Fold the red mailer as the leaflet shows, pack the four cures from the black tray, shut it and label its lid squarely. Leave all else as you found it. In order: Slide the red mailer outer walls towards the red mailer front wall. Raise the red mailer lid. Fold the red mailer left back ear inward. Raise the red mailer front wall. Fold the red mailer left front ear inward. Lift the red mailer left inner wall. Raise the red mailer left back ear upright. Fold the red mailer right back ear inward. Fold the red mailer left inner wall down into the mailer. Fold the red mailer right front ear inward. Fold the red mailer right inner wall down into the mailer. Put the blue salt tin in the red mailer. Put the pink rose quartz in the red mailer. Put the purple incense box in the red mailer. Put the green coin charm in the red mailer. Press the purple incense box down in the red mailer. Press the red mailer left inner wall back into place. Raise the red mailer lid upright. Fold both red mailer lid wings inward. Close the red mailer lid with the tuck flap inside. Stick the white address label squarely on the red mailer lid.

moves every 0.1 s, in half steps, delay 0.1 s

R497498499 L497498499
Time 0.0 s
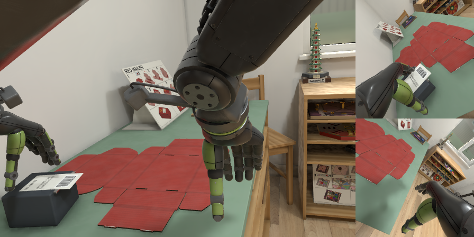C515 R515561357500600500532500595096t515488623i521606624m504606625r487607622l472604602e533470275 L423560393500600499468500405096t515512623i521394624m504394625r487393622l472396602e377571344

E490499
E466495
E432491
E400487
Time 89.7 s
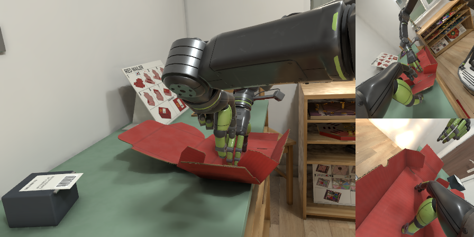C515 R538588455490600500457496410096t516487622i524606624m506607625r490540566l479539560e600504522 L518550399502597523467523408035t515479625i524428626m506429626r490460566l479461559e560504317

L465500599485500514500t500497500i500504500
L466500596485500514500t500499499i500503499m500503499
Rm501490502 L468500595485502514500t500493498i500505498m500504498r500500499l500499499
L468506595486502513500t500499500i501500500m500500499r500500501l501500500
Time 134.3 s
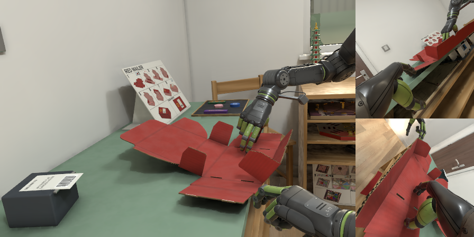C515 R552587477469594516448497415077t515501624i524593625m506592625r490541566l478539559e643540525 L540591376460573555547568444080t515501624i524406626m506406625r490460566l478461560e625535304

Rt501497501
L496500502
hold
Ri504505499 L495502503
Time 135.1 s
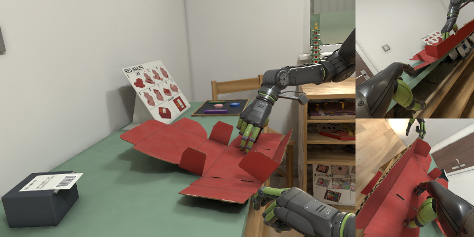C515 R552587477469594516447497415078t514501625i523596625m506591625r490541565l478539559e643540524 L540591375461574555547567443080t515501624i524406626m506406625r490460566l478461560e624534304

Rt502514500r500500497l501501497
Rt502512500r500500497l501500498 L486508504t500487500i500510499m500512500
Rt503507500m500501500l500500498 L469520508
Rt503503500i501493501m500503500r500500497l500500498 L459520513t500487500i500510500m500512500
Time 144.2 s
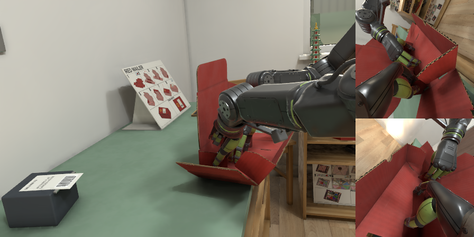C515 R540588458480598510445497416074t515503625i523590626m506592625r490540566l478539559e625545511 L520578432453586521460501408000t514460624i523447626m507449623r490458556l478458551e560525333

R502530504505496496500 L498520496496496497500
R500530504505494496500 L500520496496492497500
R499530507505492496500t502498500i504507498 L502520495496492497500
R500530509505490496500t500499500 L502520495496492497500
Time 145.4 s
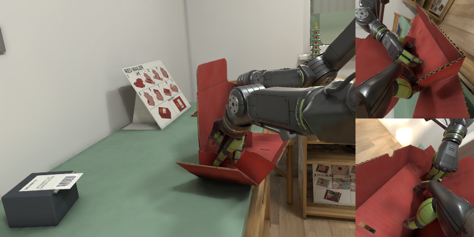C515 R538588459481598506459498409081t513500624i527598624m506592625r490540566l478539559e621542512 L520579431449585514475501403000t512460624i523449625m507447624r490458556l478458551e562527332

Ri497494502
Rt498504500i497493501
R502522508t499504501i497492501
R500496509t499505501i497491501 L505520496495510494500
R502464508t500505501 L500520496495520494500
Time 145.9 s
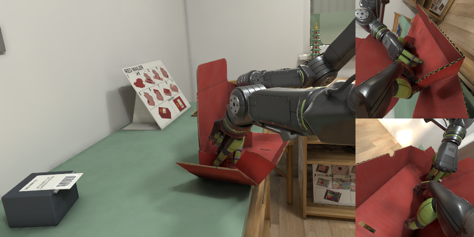C515 R538588459480598506459497409080t512500624i525597625m506592625r490540566l478539559e621542512 L520579431450585515474501404000t512460624i523449625m506447624r490457556l478458551e562527332

R504438505502512499500t502501500 L496520495496524495500t511469484m499509496
R512432501498522501500t502498500i500502500 L494520496496522497500t506469485i497515493m499511494
R513442500496530502500t502498500i501503499 L495520498496514497500
R513452498494534501500i501503499
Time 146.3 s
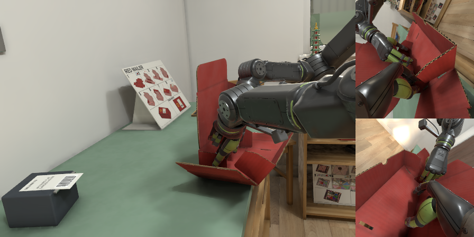C515 R539576460481598509450498414074t514502625i523590626m506592625r490540566l478539559e622540515 L519579431453586522459501409000t513460624i524448626m504448624r490457556l478458551e559524333

R509456496492536502500 L499520498
R506456495492536502500 L501520497497502499500
R506454493494536501500
R506454493494538501500
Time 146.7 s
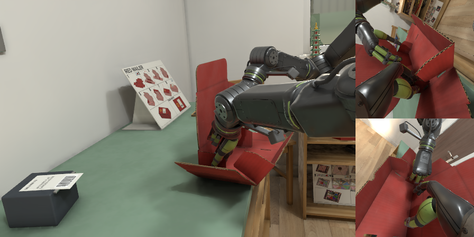C515 R541565459483598508426493433075t515502625i524592625m506592625r490540566l478539559e624542514 L519579431453586522458501409000t513460624i525448625m504448624r490457556l478458551e559524333

R505456491494538501500
R505456491492536502500
R504454489492536502500
R500456487494536501500
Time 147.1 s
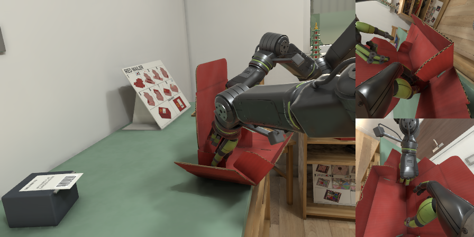C515 R542557457484598507412489453075t515502625i524592625m506592625r490540566l478539559e622544509 L519579431453586523458501409000t513460624i525448625m504448624r490457556l478458551e559524333

R497456484494536501500
R495458480494536501500
R490464474494536501500
R487470468494536501500e451482466
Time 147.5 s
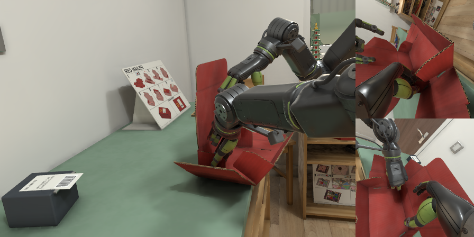C515 R541548453485599506403487479075t515502625i524592625m506592625r490540566l478539559e615545500 L519579431453586523458501409000t513460624i525448625m504448624r490457556l478458551e559524333

R483476464494536501500e444466480
R478484464494536501500e444462480
R478492462494538501500e450468469
R474496459494536501500e459482451
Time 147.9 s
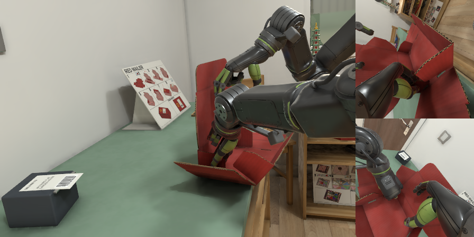C515 R537544445487599505401486507075t515502625i524592625m506592625r490540566l478539559e603538495 L519579431453586523458501409000t513460624i525448625m504448624r490457556l478458551e559524333

R467500449495526503500e464488438
R457506438496518502500e461478441
R449508429e451454452
R441506433e445436468
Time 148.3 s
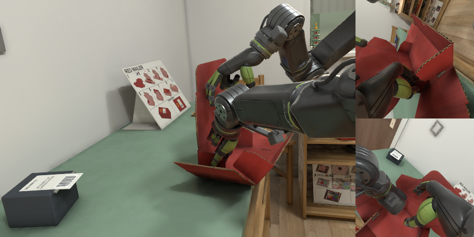C515 R529545433487599504404486525075t515502625i524592625m506592625r490540566l478539559e594532482 L519579431453586523458501409000t513460624i525448625m504448624r490457556l478458551e559524333

R433496474499500503500e450424497
R423486519500500504500e459418526
R417490544501500506500e470422534
R415504549502500508500m500503500e477432526
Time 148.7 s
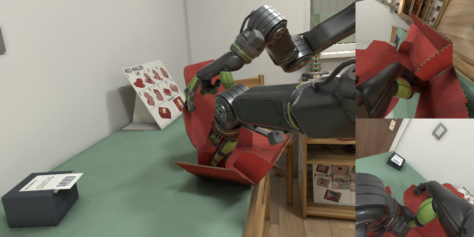C515 R514544429485599505405484526074t515502625i524592625m506590626r490540566l478539559e585515484 L518579431453586523458501409000t513460624i526448625m504448624r490457556l478458551e559524333

R418524546500498509500e484448518
R422538541500498509500e493476503
R432554539502500508500m500505500e498504486
R448556531501500506500e501516479
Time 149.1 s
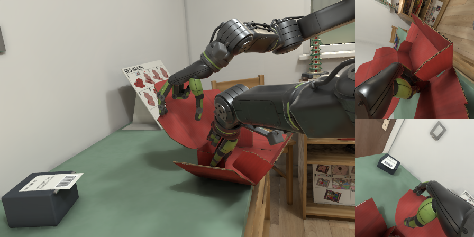C515 R496550437479598506406479525074t515502625i524592625m506590625r490540566l478539559e582509484 L518579431453585523458501409000t512460624i526448625m504448624r490457556l478458551e559524333

R491514509m500505500e501506497
R535462485499500498500m500501500
R564444472497500495500m500499500
R575450467497500493500m500498500
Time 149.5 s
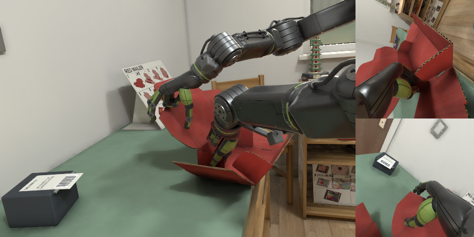C515 R496550437479598506406478525077t515502625i524592625m506594625r490540566l478539559e583508486 L518579431453585523458501409000t512460624i526448625m504448624r490457556l478458551e559524333

R580468464498500490500
R584480467498502490500e502498508
R591488490494510501500
R596492521490520511500
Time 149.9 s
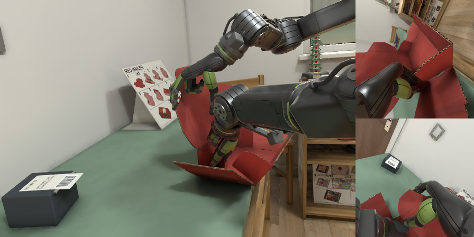C515 R513543430483598504405483527076t515502625i524593625m506593625r490540566l478539559e584509490 L518579431453585523458501409000t512460624i526448625m504448624r490457556l478458551e559524333

R599502540489526514500
R596512548490528516500m499498500 Lm501514493
R595526559488532517500m497494500
R592544572484536517500i499496501m494490501e553554550
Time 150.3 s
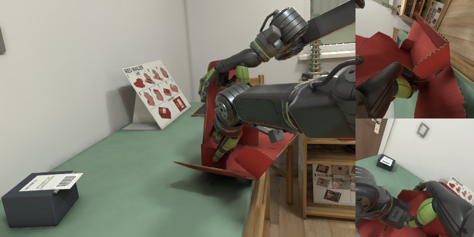C515 R531542434471596501413473541083t515502625i526596625m515602624r490540566l478539559e590517498 L521577434454585526456504410000t509452621i527444627m501439626r490457556l478458551e559525334

R591560585482542513500i496493502m489485502e560558551 Lt510479489
R479488488500492496500i495489502m487481502 L499492512502500499500
Ri494486502m486479501 Lt513480490i494513494m505537485
Ri498495500m493485499 Lt513477488i494514493m506521490
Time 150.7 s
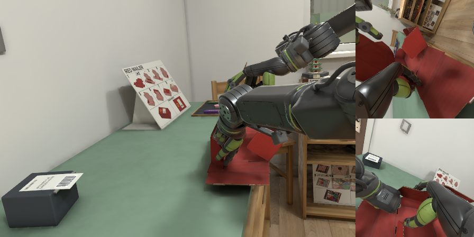C515 R535542437466594503415468542074t515502625i523590626m505591625r490540566l479539559e590516498 L522577436455585527454505411000t507454622i525449625m502438628r490457556l478458550e559525334

R505504497i500502500m496491499 L497502495498496501500t511474486i495516492m503515493
Ri501504500
Rm498493500
Rm499493500 Lt513475488i501518492m499512496
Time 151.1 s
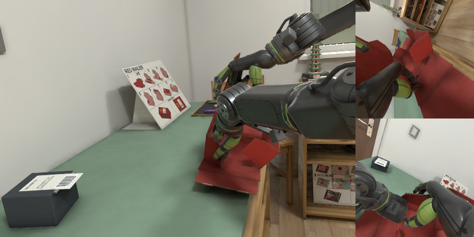C515 R535542436466594501415469544074t515502625i523592626m502590625r490540566l479539559e590517499 L522577434455585526456504410000t504455621i517449625m506440627r490457556l478458550e560525333

Rm500494500r499501500
R501502502499500498500m501494500 Lt514473487
Rm502495500 Lt513471485i498514493m499512495
Li498512494
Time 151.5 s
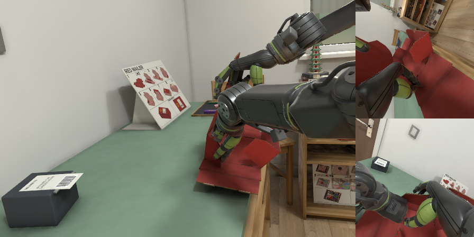C515 R535542437466594501416469544074t515502625i523592626m502590625r490541566l478539559e590517499 L522577435455585527456504411000t505455622i522451625m507440628r490457556l478458550e560525334

R504500500m502496500
Li497510495
Rm502497500r500500501 Li496506497
Rm502497500
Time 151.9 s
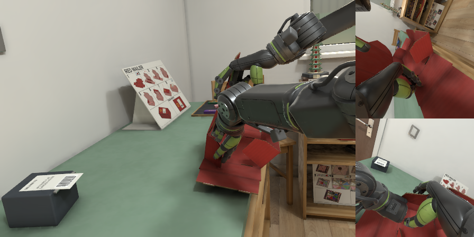C515 R535542437466594501416469544075t515502625i523592626m504590625r490541566l478539559e590518499 L522577435455585527456504411000t505454621i525451624m507440628r490457556l478458550e560525333

Rm503497500r501499500 Li496509496
Rm502498500
hold
Lt513471484i497512494m499514494
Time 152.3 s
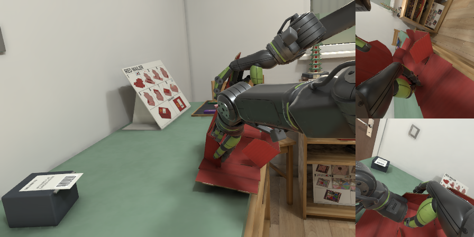C515 R535543436467594501415470544075t515502625i523592626m507591625r491540566l478539559e590518499 L522577435455585526456504410000t505454621i523450625m507439628r490457556l478458550e560525333

hold
Rm500499501
Lt513472485i497510496m498514494
Rm500499500r499500500
hold
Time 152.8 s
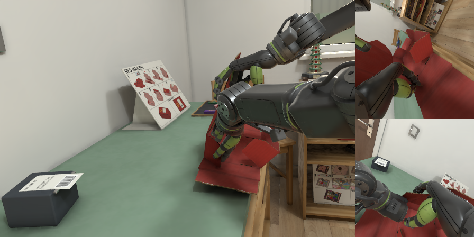C515 R535543436467594501415470544076t515502625i523592626m507592626r490540566l478539559e590518499 L522577435455585526456504410000t505454621i523450625m506439628r490457556l478458550e560525334

Li498511495
Rm499499500
hold
Lt514471484i497508496m499514494
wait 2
Li497510496
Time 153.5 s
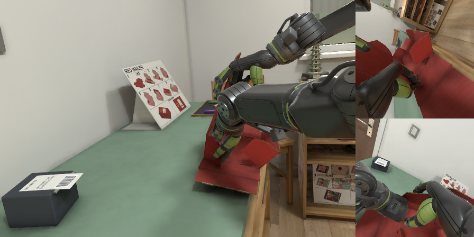C515 R535543436467594501415470544076t515502625i523592626m507592626r490540566l478539559e590518499 L522577435455585527455504411000t505453621i524450625m506439628r490457556l478458550e560525334

hold
hold
Rm499500500
hold
Rm499500499
hold
hold
Rm500499500
hold
Lt514470483i497511495
hold
hold
Rm500498501 Li497509495
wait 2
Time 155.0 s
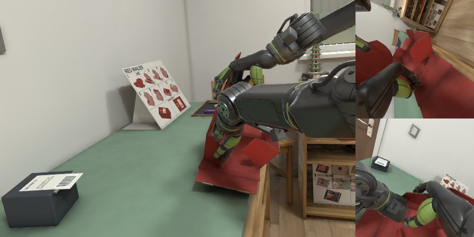C515 R535543436467594501415470544076t515502625i523592626m506592626r490540566l478539559e590518499 L522577435455585527455504411000t505453621i524450624m506439628r490457556l478458550e560525334

hold
hold
hold
Rm501498500
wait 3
Rm499499500
hold
hold
Rm499499499
hold
hold
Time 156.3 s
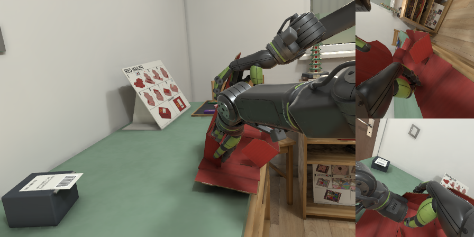C515 R535543436467594501415470544076t515502625i523592626m507593625r490540566l478539559e590518499 L522577435455585527455504411000t505453621i525450624m506439628r490457556l478458550e560525333

Rm500498500
hold
hold
hold
hold
hold
hold
hold
Rm500498501 Lt515470483i497509496
hold
hold
hold
hold
hold
hold
hold
hold
Rm500499500
Rm500499499
hold
hold
hold
hold
Rm499498500
hold
hold
hold
hold
hold
hold
hold
Rm500498501
hold
hold
Rm500498500
hold
hold
hold
hold
hold
hold
Rm500498499
hold
hold
hold
Rm500499500r501501500
hold
hold
Rm499498500
hold
Rr499500500
hold
hold
hold
Rm500498501
hold
hold
hold
hold
hold
hold
Rm500498500
Rm500498499
hold
Rm500499499
hold
hold
hold
hold
hold
hold
Rm499498501
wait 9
Rm500498500
Rm500498499
hold
hold
hold
hold
hold
hold
Rm500498500r501500500
hold
hold
hold
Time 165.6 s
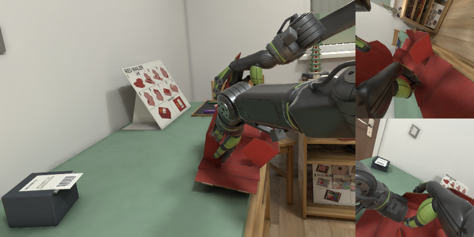C515 R535543436467594501415470544076t515502625i523592626m506593626r490540566l478539559e590518499 L522577435455585527456504411000t505453621i525450625m506439628r490457556l478458550e560525334

hold
Rm500498501r499499500
hold
hold
hold
Rr500501500
hold
hold
hold
hold
Rm499498499
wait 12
Rm500499501
Rr501500500
hold
Rm500498500r500499500
Rr499500500
hold
hold
hold
hold
Rm500498499
hold
hold
hold
hold
hold
hold
hold
Rr501500500
hold
Rm499498501
hold
Rr499500500
R498488496
R489472492
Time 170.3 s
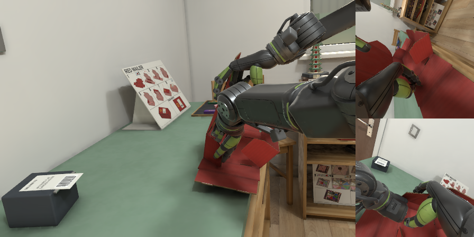C515 R535543436467594501415470544076t515502625i523592626m506592626r490540566l478539559e590517498 L522577435455585527456504411000t505453621i525450625m506439628r490457556l478458550e560525334

R485458487
R485452487m500500499
R492454488m501501500
R503458492m501502500
